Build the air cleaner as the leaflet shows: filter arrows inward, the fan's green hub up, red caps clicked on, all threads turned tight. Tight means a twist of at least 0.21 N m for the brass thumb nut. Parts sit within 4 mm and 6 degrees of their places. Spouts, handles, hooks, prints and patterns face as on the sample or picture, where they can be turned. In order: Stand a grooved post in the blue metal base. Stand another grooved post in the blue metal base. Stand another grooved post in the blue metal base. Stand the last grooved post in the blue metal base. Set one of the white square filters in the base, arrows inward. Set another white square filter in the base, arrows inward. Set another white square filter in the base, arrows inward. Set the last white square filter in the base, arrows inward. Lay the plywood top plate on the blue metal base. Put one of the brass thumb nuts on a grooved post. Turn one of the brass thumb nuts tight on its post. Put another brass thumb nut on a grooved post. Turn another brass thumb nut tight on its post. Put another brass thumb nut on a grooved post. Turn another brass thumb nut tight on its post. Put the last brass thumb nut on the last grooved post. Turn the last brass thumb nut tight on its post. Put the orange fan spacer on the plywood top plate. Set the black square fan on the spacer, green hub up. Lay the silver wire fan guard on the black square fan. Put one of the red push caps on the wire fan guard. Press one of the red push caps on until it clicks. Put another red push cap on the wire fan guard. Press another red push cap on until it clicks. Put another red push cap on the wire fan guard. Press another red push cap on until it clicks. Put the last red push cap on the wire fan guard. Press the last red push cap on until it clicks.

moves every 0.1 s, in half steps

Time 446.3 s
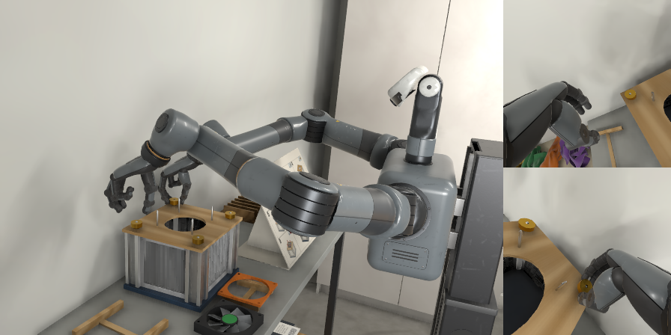C517 R453628572501600499402501518021t516528623i525567625m506565624r487541560e555577616 L439606502501600500597499477044t517483623i526423624m506423625r487460567e525571429

R497500495500600500500e464490429
R498500496502600499500r500501498
R498500496502600499500 L499500498
R498500496502594499500
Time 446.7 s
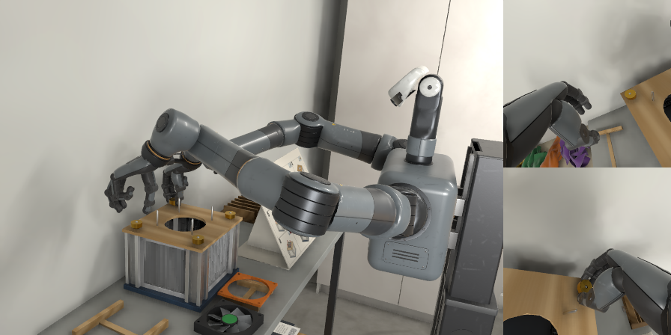C517 R453628572500600499448501585021t516527624i525566625m506564624r487541558e548576599 L439606501500600500597500477044t517483623i526423624m506423625r487460567e525571429

R498500496502562499500t503512497m500496499r500501499
hold
hold
R499500498499502498500
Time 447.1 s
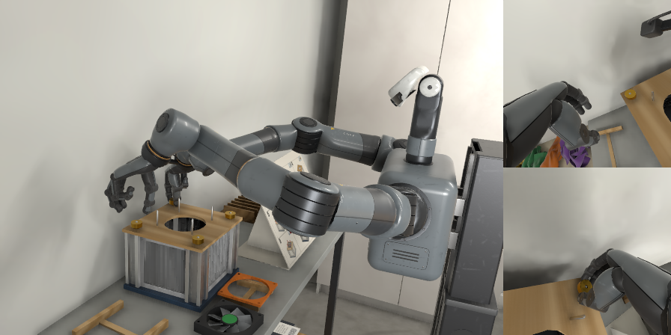C517 R453628572500600500464500593021t516528624i525566625m506564624r487542557e545579589 L439606501500600500597500477044t517483623i526423624m506423625r487460567e525571429

hold
hold
R499498498500498500500t503509498i500495499
R499498498500490500500t501504499i500498499m500498499e502488510
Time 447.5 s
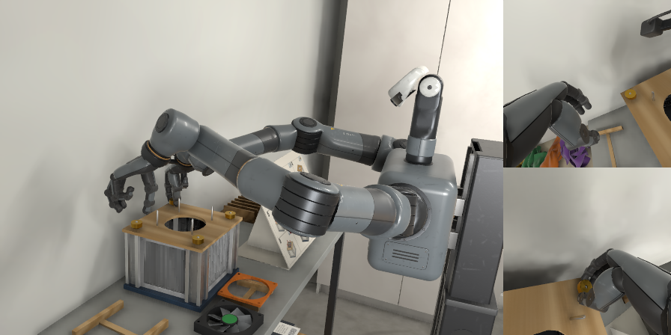C517 R453628572500600500464500593021t516528624i525566625m506565624r487542557e545579589 L439606501501600500597500477044t517483623i526423624m506423625r487460567e525571429

R497496499499458498500t500499500i500501500m500501500e515482550 L498500501
R499496498499424498500t500499500i500501500
R502496499497406499500t500498500i500502500m500502500e536484600
R502494499498402501500t500498500i500502500m500502500
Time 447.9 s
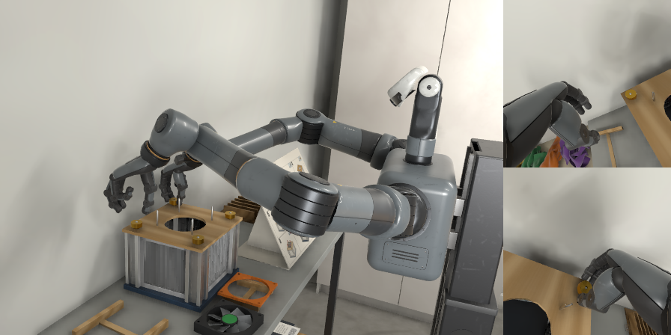C517 R453627572501600500419501559026t516525624i525568625m506567625r487542557e550575604 L439606501501600500597499477044t517483623i526423624m506423625r487460567e525571429

R504496498500402500500t500495500i500505500m500505500r500500501
R504498498500402500500i500504500m500505500r500499505e532510562
R502500499497402499500t501497500
R501502502497404499500r500499505
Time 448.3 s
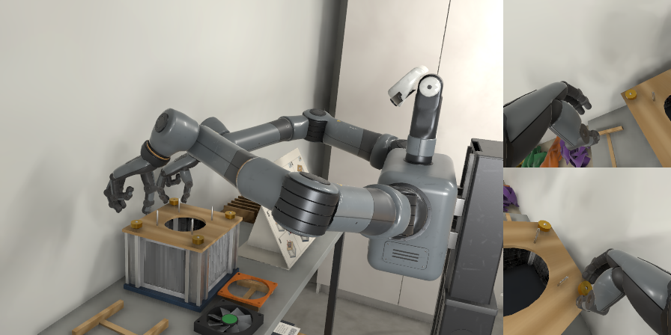C517 R454627571501600500401501489034t516521624i526572625m506572625r487541561e557577618 L439606501501600500597500477044t517483623i526423624m506423625r487460567e525571429

R500504504497408499500t501500500r500499505
R499502503497410499500r500499505
R498504501500410500500
R498504501500408500500
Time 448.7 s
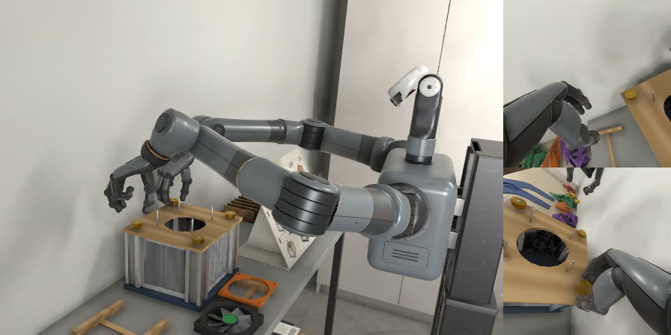C517 R453627572501600500430501429035t517521624i526572625m506572625r487540566e555584616 L439606501501600500597500477044t517483623i526423624m506423625r487460567e525571429

R500504500500430500500
R502502499498466501500
hold
hold
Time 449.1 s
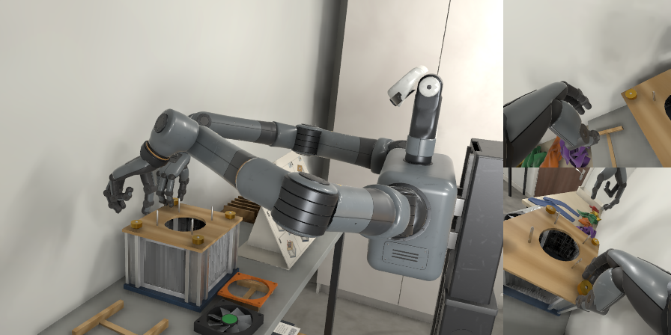C517 R453628572501600499449500414035t517521624i526572625m506572625r487540567e550587609 L439606501501600500597500477044t517483623i526423624m506423625r487460567e525571429

hold
hold
R499500498
R499502498
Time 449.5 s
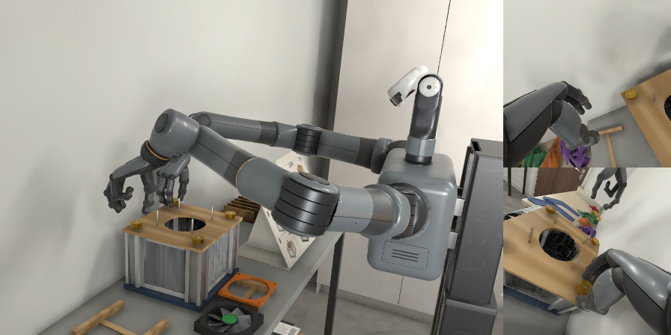C517 R453628572501600499448500414035t517521624i526572625m506572625r487540567e550587609 L439606501501600500597499477044t517483623i526423624m506423625r487460567e524571429

hold
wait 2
Rt500501500i500499500m500499500
Rt500505500i500495500m500495500
R500498500500502500500
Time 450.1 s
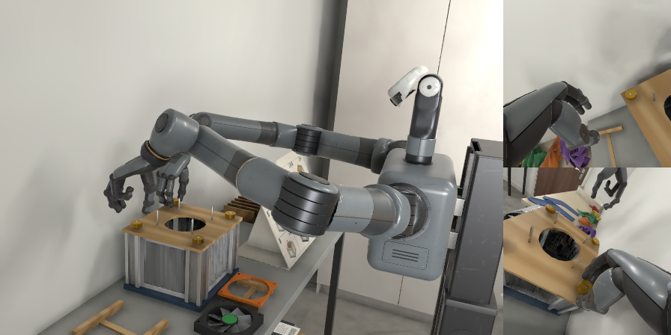C517 R453628572501600499448500415030t517524624i526570625m506570625r487540567e550587608 L439606501501600500597500477044t517483623i526423624m506423625r487460567e524571429

Rt500505500i500495500m500495500
R500498500500502500500t500501500i500495500m500494500
R500500500t500499500i500495500m500495500
R500500500502508499500i500495500m500499500
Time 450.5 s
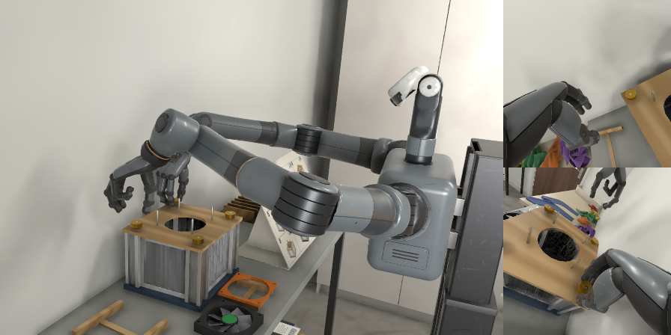C517 R453628572501600499447500415024t517525624i525565625m506565625r487540567e550587609 L439606501501600500597500477044t517483623i526423624m506423625r487460567e524571429

R501500502502542499500t500503499i500499499m500498499e524482542
R501500502500576500500t501509498i500498499m500497498r500500499
R503500501500588500500t501514497i500497499m500495498r500500497 L504498503
R502500499500590500500t501513497i500495499m500494498
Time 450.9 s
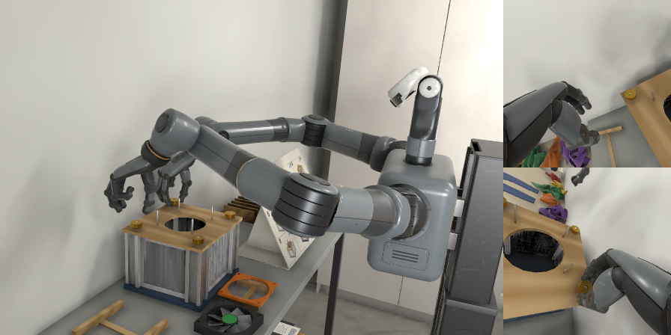C517 R453628572502600500415502448022t517527623i525565625m506565625r487540566e556581618 L439606501501600500597500477044t517483623i526423624m506423625r487460567e525572430

R501500497500592500500i499494499r500500497
R501500497501594502500t502510498i499493498m500493497r500500497
R499500498501596502500r500500497
R499500498500598500500r500500497
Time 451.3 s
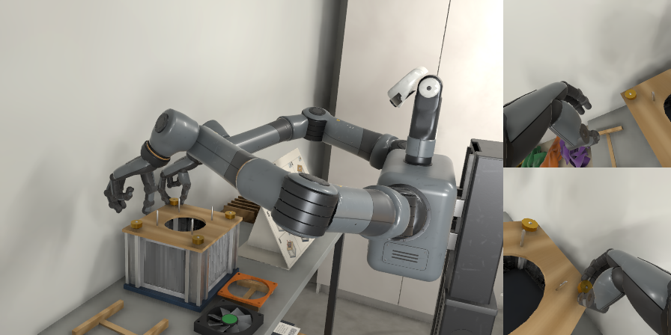C517 R453628572501600499403501524021t516527623i525565625m506565624r487540561e556575616 L439606501501600500597499477044t517483623i526423624m506423625r487460567e524572430

R499500498500598500500e464490433
R499500498502600499500m500493498r500501497
R498500496502600499500 L501500497
R498500496502598499500e459518382
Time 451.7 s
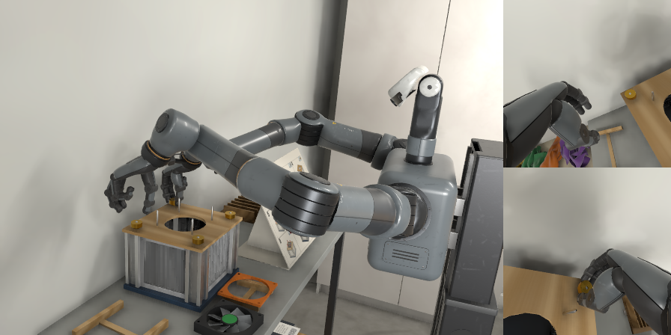C517 R452628572501600499445501583021t516526623i525564624m506565625r487541558e548575599 L439606501501600500597500477044t517483623i526423624m506423625r487460567e525571429

R500500496502570499500t502512497i500495499m500494498r500501498
R502500495502530499500
hold
hold
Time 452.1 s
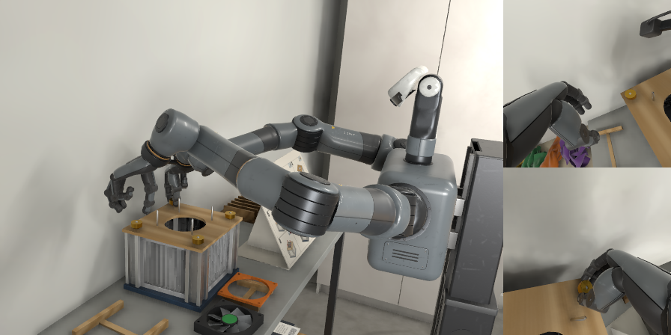C517 R453628572500600500464500593021t516527623i525565625m506565625r487542557e545577588 L439606501501600500597500477044t517483623i526423624m506423625r487460567e525571429

Rt503510498r500501500
R500498496499490498500t501504499i500497499m500497499
R498496496499458498500t499500500i500500499m500501500r500499500 L499500498
R501496497500424500500t499499500i500501500r500499500
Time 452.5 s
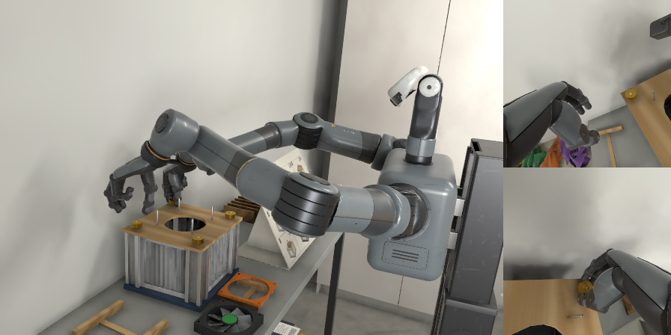C517 R452628572501600500452501588023t516527623i525565625m506566625r486543557e546576592 L439606501501600500597500477044t517483623i526423624m506423625r487460567e525571429

R504494498498406501500t500498500i500502500m500501500e537478602
R504496500497402499500t500497500i500503501m500501500
R504498503498400501500t500496500i500504500m500503500 L501500502
R503498501498400501500t500496500i501506500m500506499r500499504e533510566
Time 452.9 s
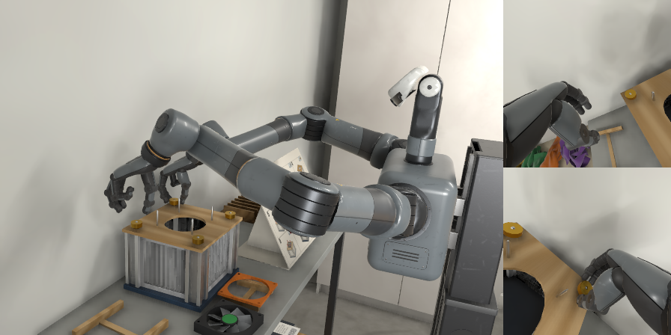C517 R453627572501600500406501534028t516524623i525568625m506569625r487542557e554574612 L439606501501600500597500477044t517483623i526423624m506423625r487460567e525571429

R501500502500404500500t501498500i500504500r500498506
R501500502500406500500m500502499r500498506
R499502503497408499500r500500506
R499502503497410499500m500499500
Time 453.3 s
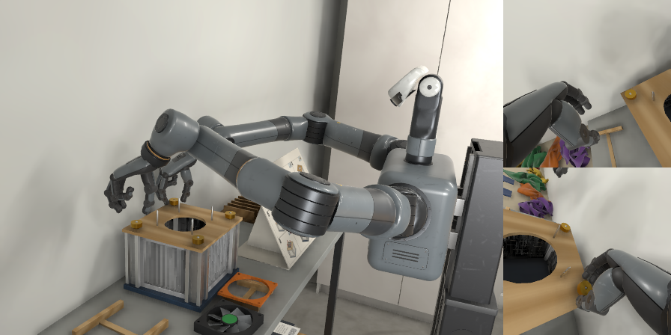C517 R453627572501600500410501456034t517522623i526572625m506573624r487540564e557579619 L439606501501600500597500477044t517483623i526423624m506423625r487460567e524571429

R498504501498410501500r500501503
R499502503500410500500r500500502e463542445
R500504500500430500500
R502504499500464500500
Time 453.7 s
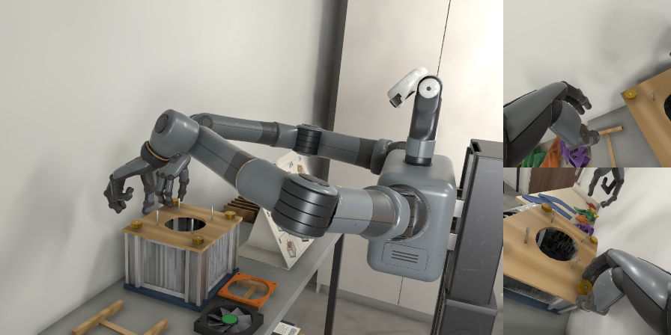C517 R453628572501600500447500415034t517522623i526572625m506572624r487540567e550587610 L439607501501600500597499477044t517483623i526423624m506423625r487460567e524572430

R502498499500490500500
hold
hold
hold
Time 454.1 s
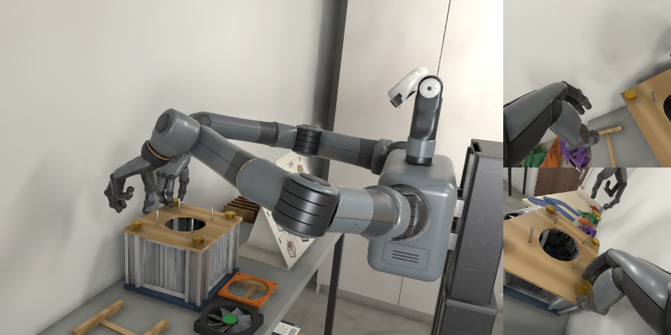C517 R453628572501600500448500414034t517522623i526572625m506572624r487540567e550587608 L439606502501600500597500477044t517483623i526423624m506423625r487460567e524572430

Rt500502500i500496500m500498500
R500500500500502500500t500505500i499494500m500496500
Ri499494499m500495500
R501500502500502500500t500504500i499494499m500495500
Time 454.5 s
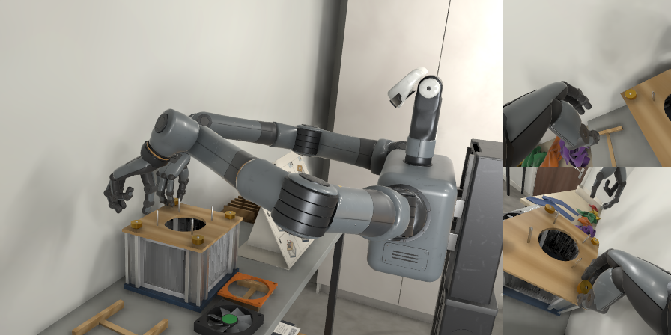C517 R453628572501600500447500415026t517525623i525567625m506568624r487540567e550587608 L439606501501600500597500477044t517483623i526423624m506423625r487460567e524572430

R500500500500502500500t500499500i499494500m500495500
R500500500500508500500i500500501m500495500
R500500500502540499500i500501500m500495500
R501500502502576499500m500495500
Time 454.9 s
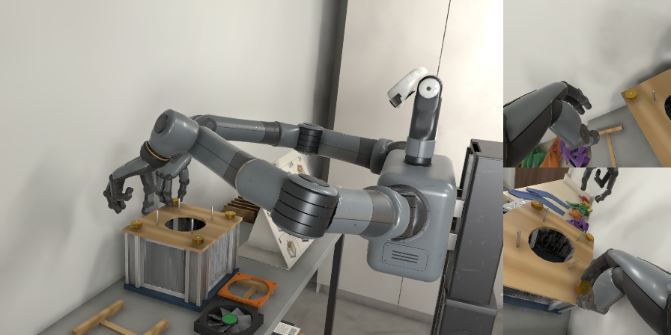C517 R453628572502600501431502428025t516523624i525566625m506563625r487540567e552587612 L439607501501600500597499477044t517483623i526423624m506423625r487460567e524572430

R503500501501588502500t501505499i500494498m500500499
R504500498499590503500t501510498i499492498m500497498r500500497
R503502496500592500500t501513497i499491498m500495497
R502500499500594500500m500492497r500500497
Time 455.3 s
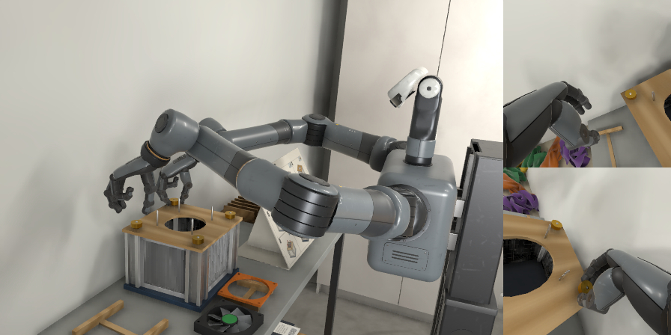C517 R453628572502600500401502488021t516527623i525564624m506565625r487540564e557581619 L439606501501600500597499477044t517483623i526423624m506423625r487460567e524572430

R500500500500596500500t501510498r500500497e483474468
R500500500500598500500t502509498r500500497
R500500500503600501500r500500497
R500500500502600499500r500500497e461498419
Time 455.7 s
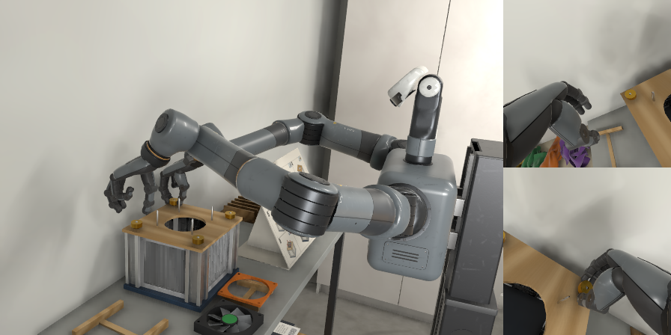C517 R453628572501600499418501558021t517526623i525563624m506565625r487540561e552577610 L439606502501600500597500477044t517483623i526423624m506423625r487460567e524571430

R502500499502600499500
R502500499502598499500t501510498r500501497
R503500496502570499500 L502498499
R502500495502530499500
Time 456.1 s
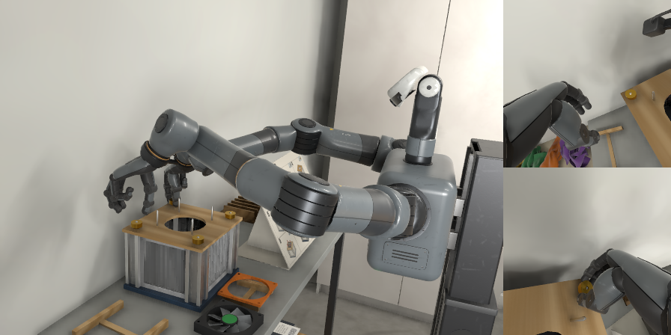C517 R452628572500600499464501593021t516526623i525563624m506565625r487541558e545580590 L439606501501600500597499477044t517483623i526423624m506423625r487460567e524571430

Rm500494498r500501499 L502498499
hold
Rt501509498i500494499r500501499
R502498495t501504499i500497499m500497499
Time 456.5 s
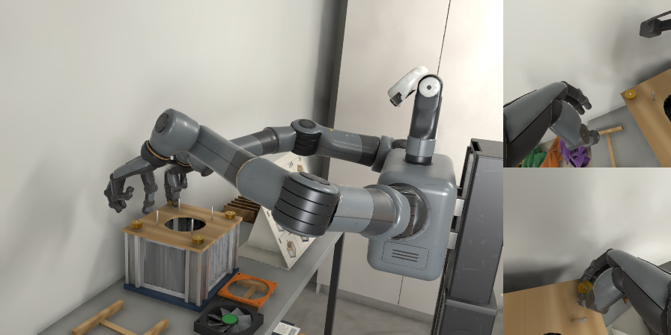C517 R452628572500600500465500594021t516526623i525563625m506565625r487542557e544580588 L439606501501600500597500477044t517483623i526423624m506423625r487460567e525571429

R502498495499496498500t500499500i500500499m500500499r500499501
R503496496499468498500i500501500m500501500r500499501e510482540
R503496496500430500500t500498500i500501500m500501500
R504494498500410500500t500497500i500502500m500502500
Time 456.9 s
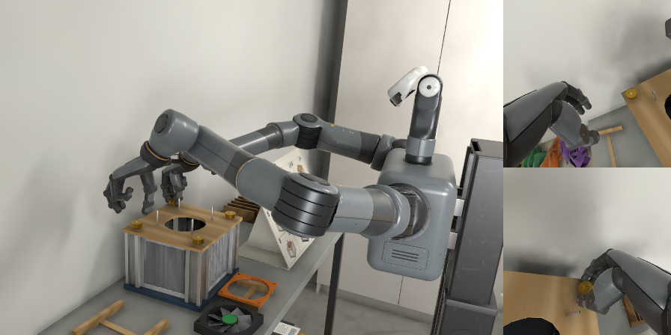C517 R452628572501600500442500581025t516525623i525565625m506567625r487541558e547577597 L439606501501600501597499477044t517483623i526423624m506423625r487460567e525571429

R504496500499404498500t500495500i500503500m500503500e539490592
R503496501497402499500i501506499m500506499r500499504 L501500502
R503498501498402501500t500499501i501506500r500499505 L500500500
R501500502498402501500i500504500m500502500r500499506
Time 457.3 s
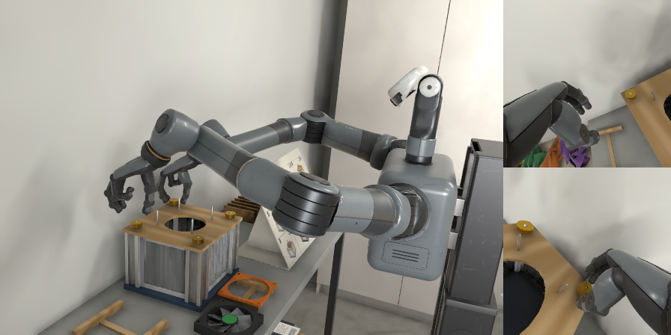C517 R453627571501600500401501512035t516521623i526572624m506573624r487540561e555577615 L439606501501600500597500477044t517483623i526423624m506423625r487460567e525571429

R499502503500402500500t501501500r500500505
R499502503500404500500r500500504
R499502503497408499500
R499502503497410499500
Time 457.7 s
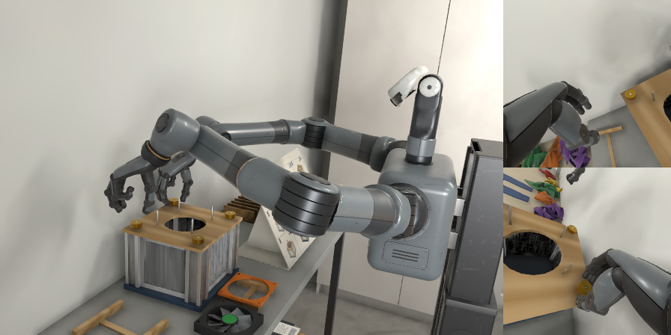C517 R453627572501600500417501445034t517522623i526573625m506572625r487540566e556583619 L439606501501600500597500477044t517483623i526423624m506423625r487460567e525571429

R498504501500410500500r500500501
R500504500500424500500
R502502499500458500500
R502500499
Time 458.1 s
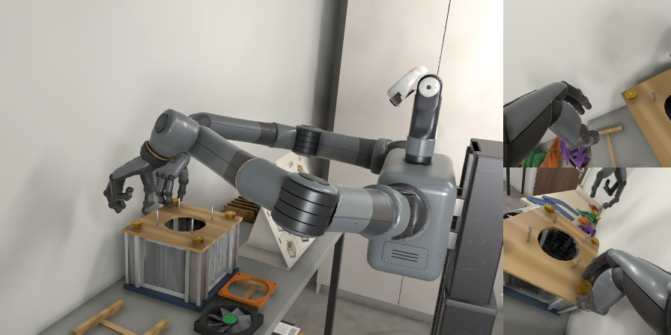C517 R453628572501600500448500415034t517522623i526573625m506572625r487540567e550587608 L439606501501600500597499477044t517483623i526423624m506423625r487460567e525571429

hold
R503498501500500500500
hold
Rt500503500i500496500m500495500
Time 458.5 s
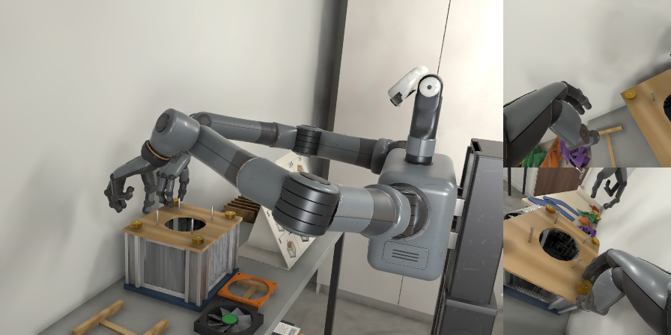C517 R453628572501600500448500414034t517522623i526572625m506572625r487540567e550587608 L439606501501600500597500477044t517483623i526423624m506423625r487460567e525571429

Rt500504500i500495500m500494500
R500500500500502500500
Rt500503500i500495500m500494499
R500500500500502500500t500503500i500495500m500494499
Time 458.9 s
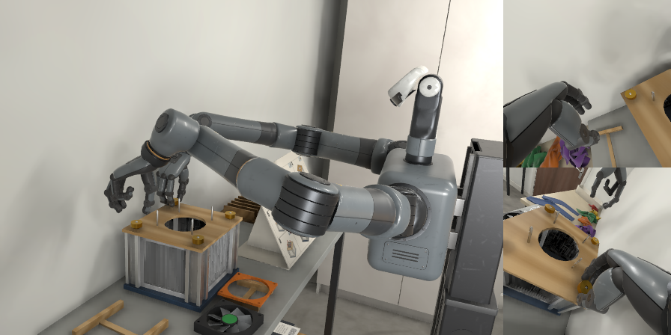C517 R453628572501600500447500415024t517525623i525567625m506566625r487540567e550587608 L439606501501600500597500477044t517483623i526423624m506423625r487460567e525571429

Rt500498500m500499500
R501500502500516500500t500501500i500499500m500499500e509488520 L500500500
R501500502502552499500t500507499i500499499m500498499r500500498
R501500502500582500500t501510498i500499499m500497498r500500497
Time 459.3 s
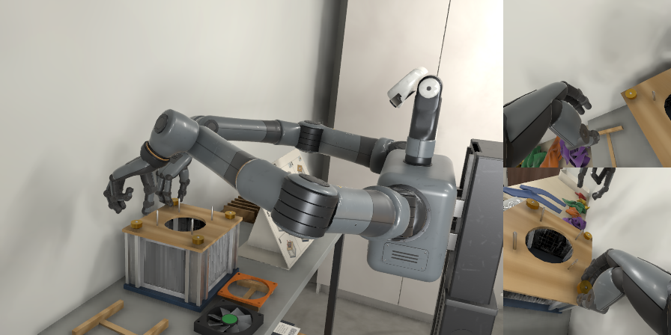C517 R453628572502600501427502432023t516526623i525566625m506564625r487540566e553585613 L439606501501600500597499477044t517483623i526423624m506423625r487460567e525572429

R502500499499590503500t501510498i500496499m500496498
R503500496501590502500t502509498r500500497
R500500496500592500500t502509498i499494498m500495498r500500497
R500500496500594500500
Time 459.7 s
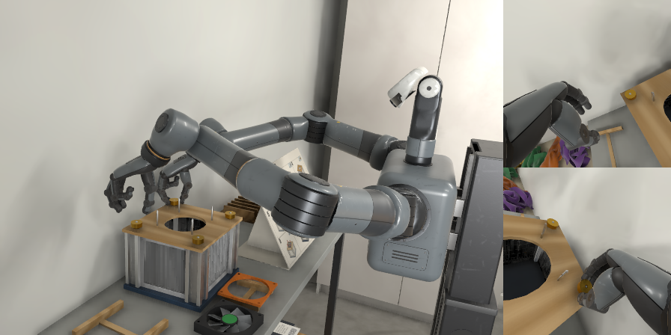C517 R453628572501600500400501493021t516527623i525566624m506564624r487540562e557578619 L439606501501600500597499477044t517483623i526423624m506423625r487460567e524572430

R499500494500596500500t503510498i499493499m500494499r500500497 L501500497
R497500495500598500500i499493499
R497500495500600500500
R497500495502600499500m500495498r500501497e460496411
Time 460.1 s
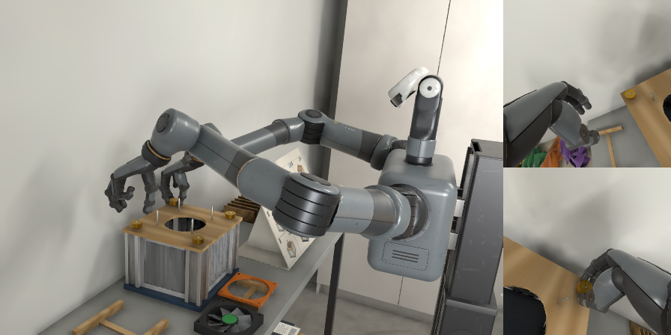C517 R453628572501600499416502555021t516527623i525565625m506563625r487540560e551576608 L439606502500600500597500477044t517483623i526423624m506423625r487460567e525572429

R497500495502600499500
R497500495502592499500
R499500494502558499500
Rt504512497r500501499
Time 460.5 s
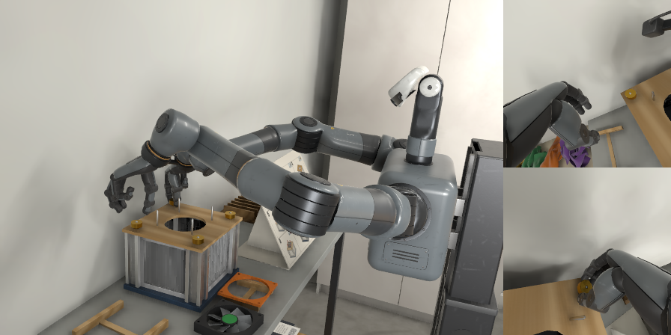C517 R453628572501600500464500593021t515527623i525565625m506563624r487541557e545578589 L439606501501600500597500477044t517483623i526423624m506423625r487460567e525571429

hold
hold
R497498495t503508499i500495499m500496499
R496498495499490498500t501503500i500498500m500499500
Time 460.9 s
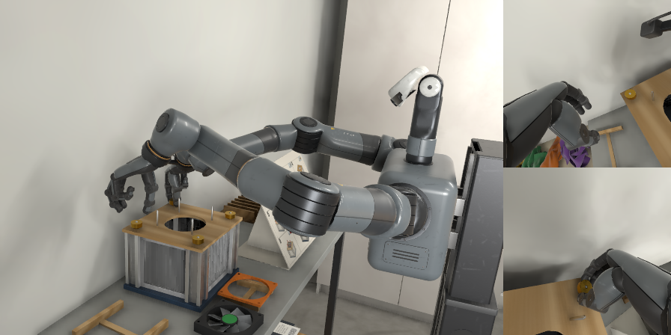C517 R453628572501600500463500593021t516527623i525566625m506564625r486542556e545578588 L439606501500600500597500477044t517483623i526423624m506423625r487460567e525571429

R496496495499458498500t500499500i500501500m500501500
R498496496500424500500t500499500m500501500e526476587
R501496497498406501500t500498499i500502499m500501499
R504496498497402499500t500498500i500503500m500502500 L499500503
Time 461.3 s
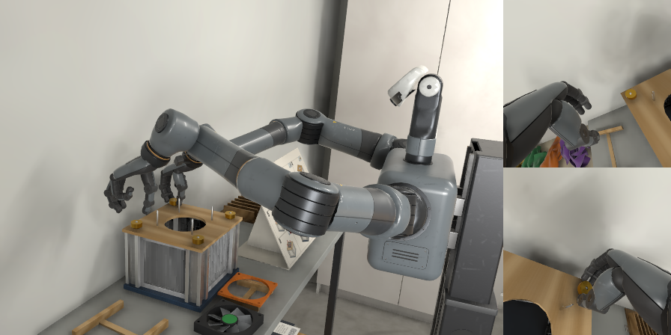C517 R453628572501600500419501559026t516525623i525567625m506567625r486542556e550575604 L439606501501600500597500477044t517483623i526423624m506423625r487460567e525571429

R504496498497402499500t500495500i501506500m500506499r500499502e536502576
R502498499500402500500t500497500m500506499r500499505
R501500502498402501500t501498500i500503500r500499505
R501502502497406499500m500502500r500499506
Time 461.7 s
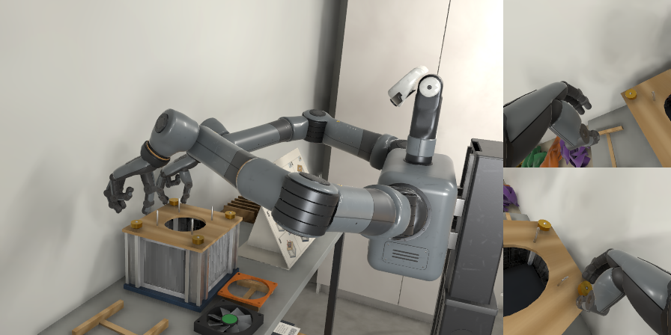C517 R453627572501600500401501489035t516521623i526572625m506573624r487541561e556577618 L439606501501600500597500477044t517483623i526423624m506423625r487460567e524571429

R499502503497408499500r500499505
R499502503498410501500m500499501r500499505
R499504503500410500500r500500503
R498504501500410500500
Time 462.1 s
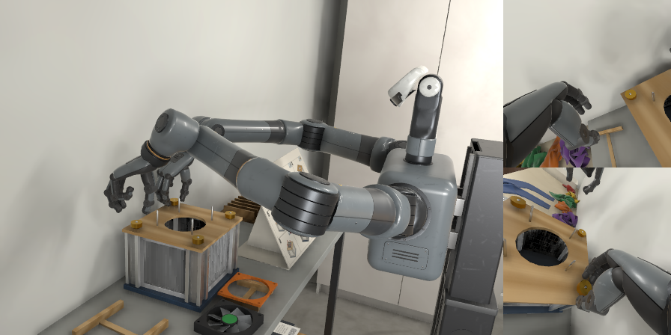C517 R453628572501600500430501429034t517521623i526572625m506572625r487540566e554584616 L439606502501600500597500477044t517483623i526423624m506423625r487460567e524571430

R502504499500430500500
R502502499500466500500
hold
R503498501
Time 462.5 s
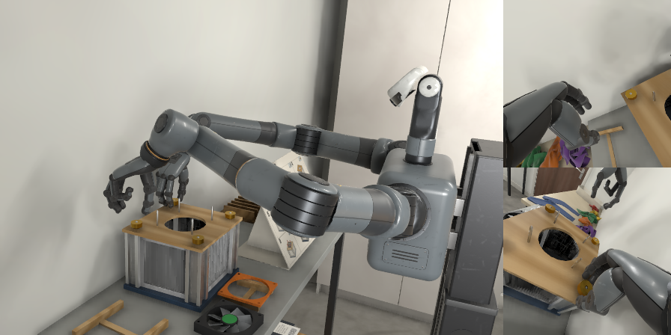C517 R453628572501600500448500415034t517521623i526572625m506572625r487540567e550587608 L439606501501600500597500477044t517483623i526423624m506423625r487460567e524571430

L503498501
hold
Rt500505500i499494500m500494500
hold
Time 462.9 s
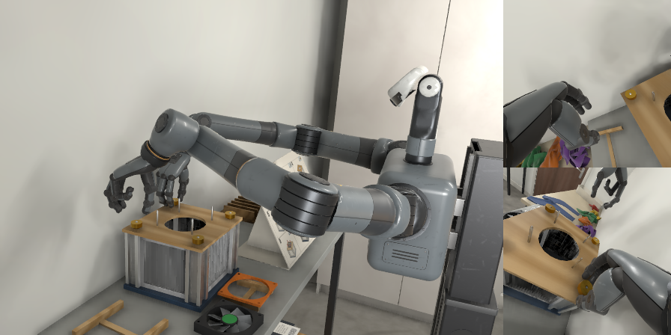C517 R453628572501600500448500415030t517523623i526570625m506569625r487540567e550587608 L439606501501600500597499477044t517483623i526423624m506423625r487460567e525571429

Ri499494500m500494500
R501498502500502500500t500504500i499494499m500494499
Rt500499500i499494500m500499499
R500500500500502500500t500501500i500499500m500498499
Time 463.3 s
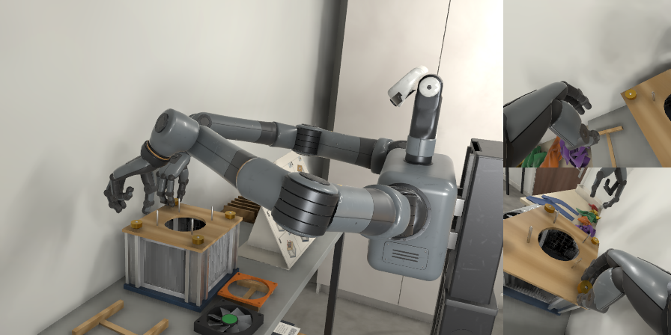C517 R453628572501600500447500415024t517525624i525565625m506566625r487540567e550587608 L439606501501600500597500477044t517483623i526423624m506423625r487460567e525571429

R500500500500524500500t501505499i500498499m500496499r500500499e515488526
R501500502500560500500t501510498i500497499m500495499r500500497
R501500502500584500500t501507498i500498499m500498499
R502500499501590502500i500497499m500498499r500500497
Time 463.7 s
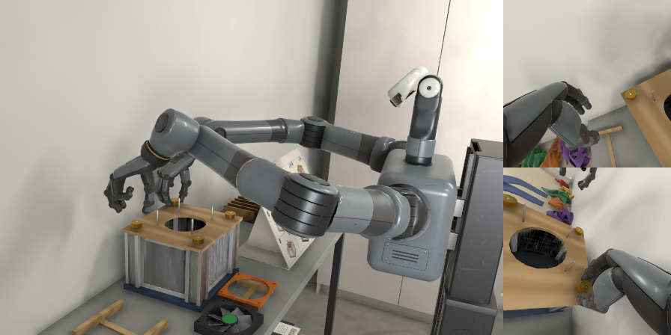C517 R453628572501600500415501448022t517526623i525566625m506565625r487540564e555582617 L439606501501600500597500477044t517483623i526423624m506423625r487460567e525572429

R501500497501590502500t501507499i500495499m500496499r500500497
R501500497500592500500t501508498m500495498r500500497
R501500497500594500500t501510498i500494498m500494498r500500497
R499500498500596500500r500500497e478478457
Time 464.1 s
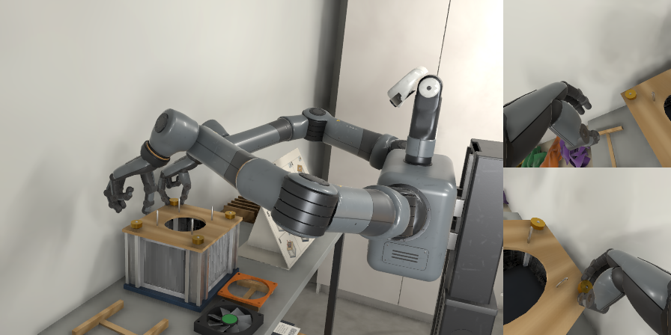C517 R453628572501600500401501515021t516527623i525565625m506565625r487540560e556576617 L439606501501600500597499477044t517483623i526423624m506423625r487460567e524572430

R499500498500600500500t502510498m500494498
R499500498502600499500r500501498
R499500498502600499500r500501498
R498500496502600499500e462510392 L499500498
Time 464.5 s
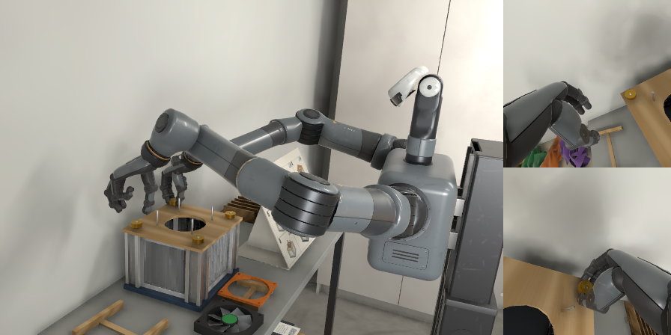C517 R453629572501600499437502578021t516527623i525565624m506565624r487541558e549575602 L439606501501600500597500477044t517483623i526423624m506423625r487460567e524571430

R500498496502588499500
R500498496502550499500r500501499
hold
R501500497500502500500
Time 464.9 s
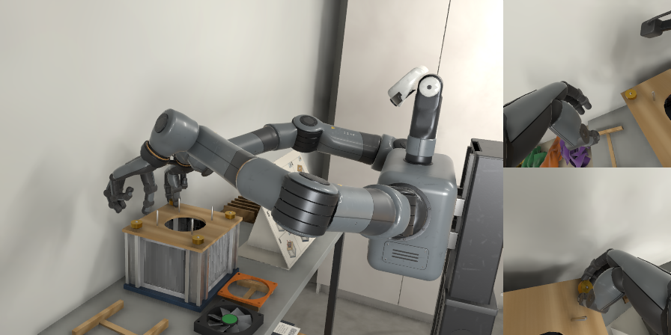C517 R453628572501600499464501593021t516527623i525565624m506565625r487542557e545577588 L439606501501600500597500477044t517483623i526423624m506423625r487460567e525571429

hold
R500500496
hold
Rt503509498r500501500
R500498496500498500500t501504499i500498499m500497499
